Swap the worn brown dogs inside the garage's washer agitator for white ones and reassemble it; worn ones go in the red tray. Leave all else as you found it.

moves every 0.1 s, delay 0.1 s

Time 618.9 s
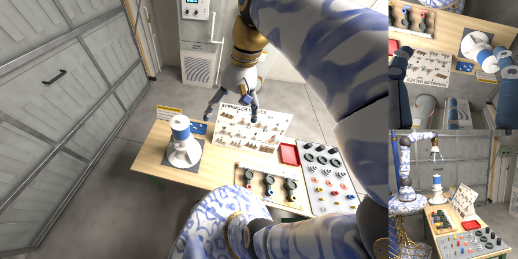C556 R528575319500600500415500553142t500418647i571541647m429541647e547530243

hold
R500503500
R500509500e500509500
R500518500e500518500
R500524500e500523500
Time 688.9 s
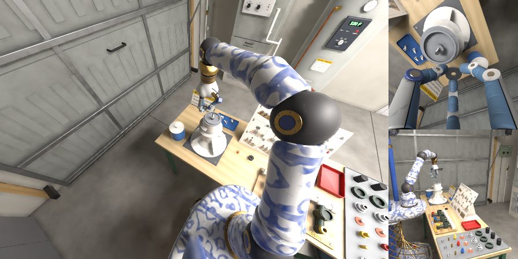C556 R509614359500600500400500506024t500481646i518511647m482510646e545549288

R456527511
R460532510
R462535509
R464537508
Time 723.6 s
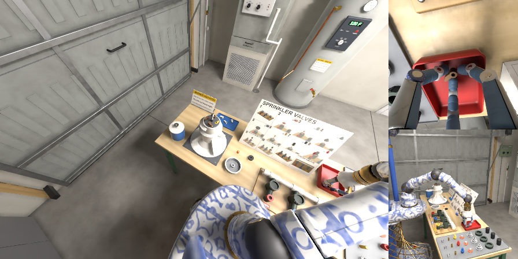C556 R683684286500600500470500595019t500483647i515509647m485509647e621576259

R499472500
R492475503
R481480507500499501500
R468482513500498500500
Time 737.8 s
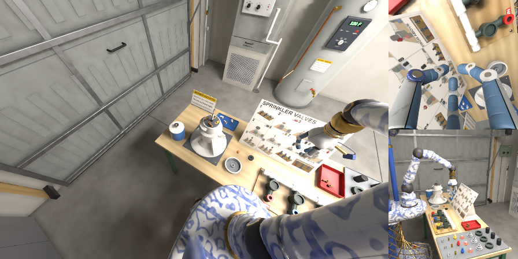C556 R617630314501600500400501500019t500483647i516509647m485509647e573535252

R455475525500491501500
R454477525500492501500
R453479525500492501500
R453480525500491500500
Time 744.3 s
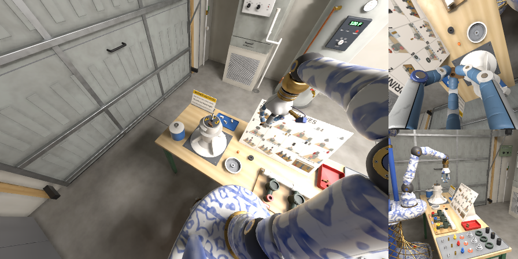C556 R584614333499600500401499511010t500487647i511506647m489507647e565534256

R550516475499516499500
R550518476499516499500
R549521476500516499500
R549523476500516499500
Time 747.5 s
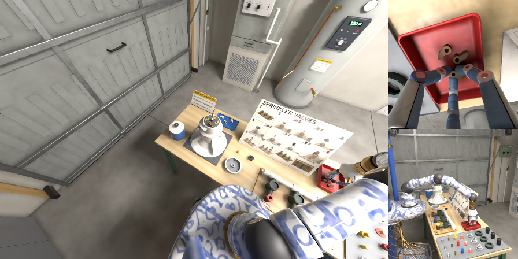C556 R690685295500600500478500597010t500487646i512506647m489507646e624587264

Rt500499500i501501500m499501500
Rt500498500i502501500m499501500
Rt500498500i502501500m498501500
Rt500498500i502501500
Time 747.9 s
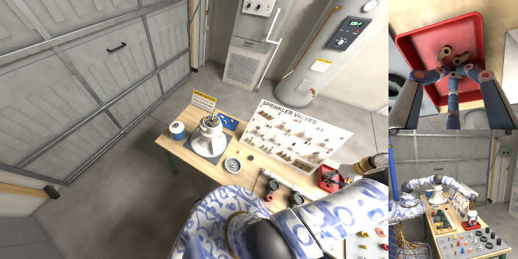C556 R690685295500600500478500597014t500485646i513507647m487508646e624587264

Rt500498500i502501500
Ri501501500
hold
Rm499500500
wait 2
R500488500
R500476500
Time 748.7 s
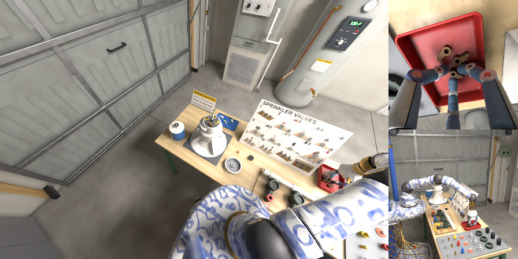C556 R689685295500600500478500597018t500483646i515508647m485508646e624586264

R499465500
R496461501500502500500
R485458503500504500500
R471459505500505500500
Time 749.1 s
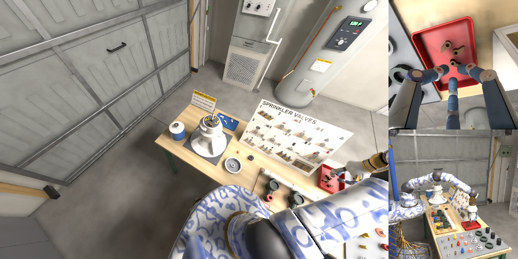C556 R688671295500600500479500598018t500483646i515508647m485508646e619576263

R460464508500505500500
R454469509500505501500
R451474511499506501500
R449476511499506501500
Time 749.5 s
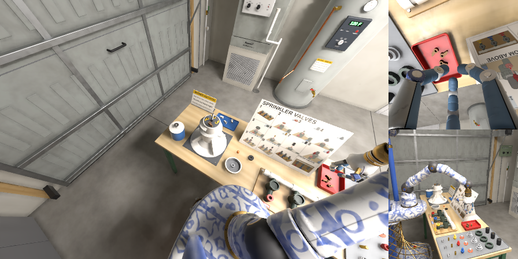C556 R672657298501600501487500599018t500483646i515508647m485508646e606557262

R449477512500506501500
R449476513500506501500
R450476514500506501500
R451476515500506501500
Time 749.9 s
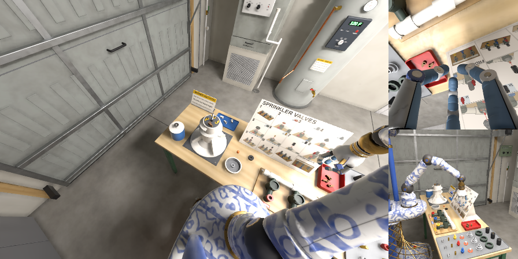C556 R651647303501600500496500600018t500483646i515508647m485508646e590545261

R451474515500506501500
R452473516499506501500
R453473517499506501500
R453473519500506501500
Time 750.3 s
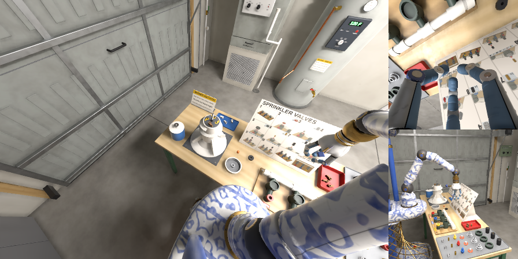C556 R631636309501600500504500600018t500483646i515508647m485508646e576537258

R453473519500506501500
R453473520500506501500
R453475520500506501500
R452477521500506501500
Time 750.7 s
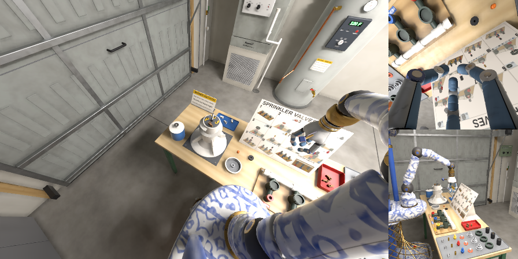C556 R611625317501600500513500599018t500483646i515508647m485508646e566534255

R452479521500506501500
R451481521500505501500
R450483521500505501500
R449485521500506501500
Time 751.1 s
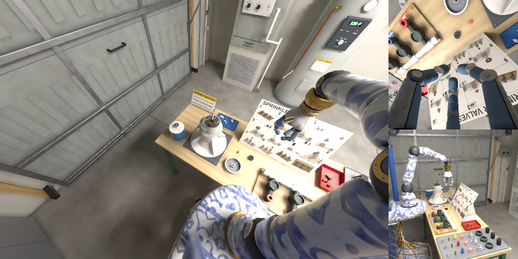C556 R594618324500600500520500598018t500483646i515508647m485508646e561532254

R449487520500506500500
R449490520500506500500
R447492520500506501500
R447495520501506501500
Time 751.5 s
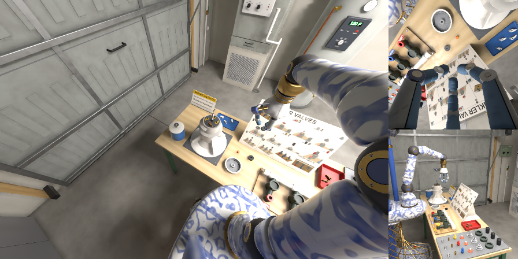C556 R570612333501600500529500596018t500483646i515508647m485508646e556532256

R447497519501506501500
R446499519500506501500
R446500518500506501500
R447503518500505501500
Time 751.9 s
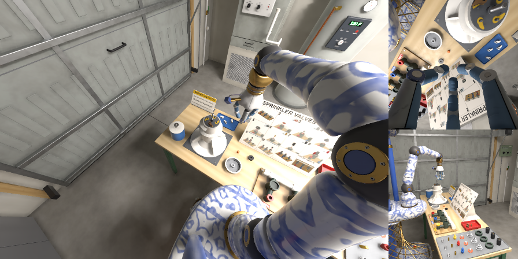C556 R547611341500600499538500593018t500483646i515508647m485508646e553534263

R448505517501505501500
R449507516501506500500
R459509512501505500500
R470509508500503501500
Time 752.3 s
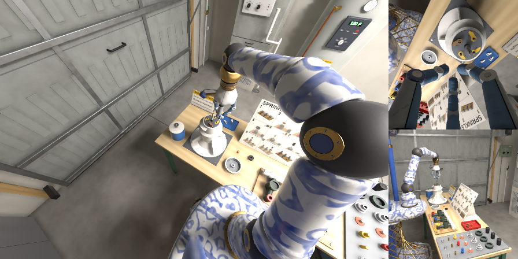C556 R526613348501600500545500589018t500483646i515508647m485508646e549538272

R485506504
hold
R500500500
hold
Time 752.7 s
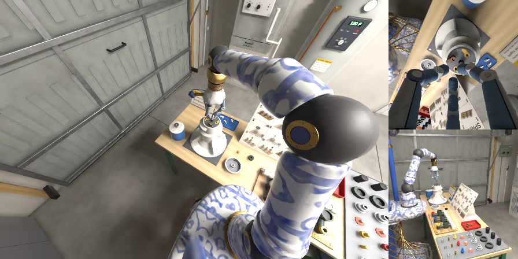C556 R520615349500600500546500589018t500483646i515508647m485508646e548539275

hold
hold
R501502500500504500500
R500505500500507500500
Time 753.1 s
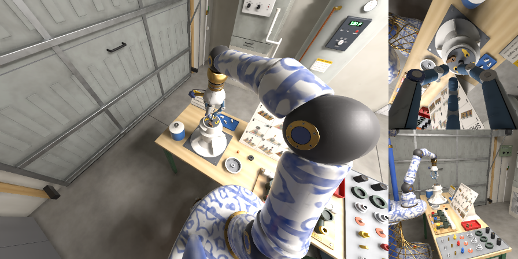C556 R520615350500600500548500588018t500483646i515508647m485508646e547539275

R500508500500508500500
R500510500500509500500
R500513500500509500500
R500517500500509500500
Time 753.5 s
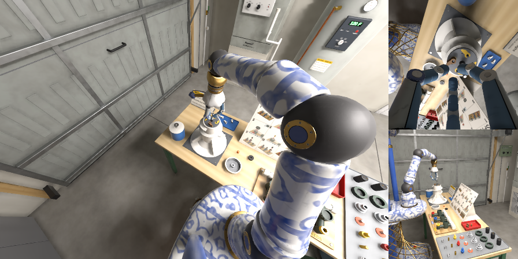C556 R520620350500600500559500581018t500483646i515508647m485508646e547540275

R500521500500506500500
R500524500501503500500
R500522500
R500517499
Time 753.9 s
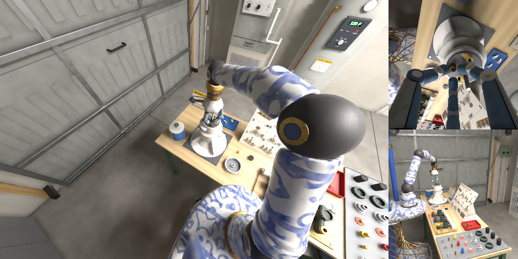C556 R520629350500600500563500577018t500483646i515508647m485508646e547541277

R500510500500500500500
hold
R500500500
Rt500502500i497499500m502500501
Rt500505500i495497500m503499501
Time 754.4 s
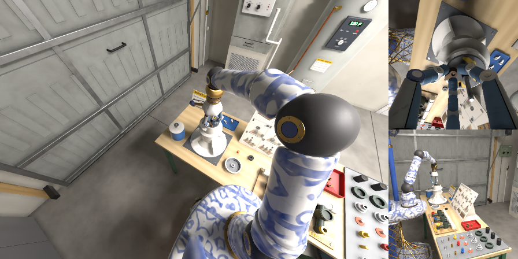C556 R520631350500600500563500577017t500483646i515508647m485508646e547541278

Rm504498500
Rt500505500i495497499m504498500
Rt500499500i499500499m502499500
Rt500503498i495497497m504498498
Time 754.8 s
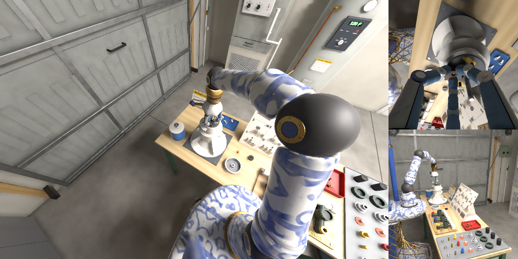C556 R520631350500600500563500577011t500486647i512507647m488507647e547541278

Rt500505497i492495496m506497497
hold
Ri493496497
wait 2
R500488500
R500476500
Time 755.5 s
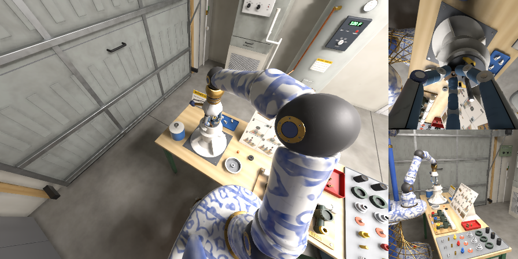C556 R520630350500600500563500577010t500487646i511506647m488506646e547541277

R500468499
R501467500
R503470500
R507476498
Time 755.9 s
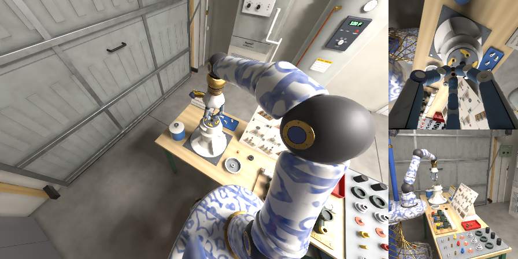C556 R521617350500600500563500577010t500487646i511506647m488506646e547539274

R521484494500499500500
R536489490500498500500
R548493486499497500500
R554495484499496499500
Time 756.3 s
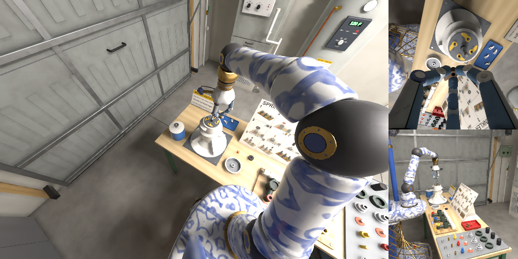C556 R534612346500600500561500579010t500487646i511506647m488506646e550536268

R556497483500496499500
R556499482500497500500
R556501482499497500500
R556502482499497499500
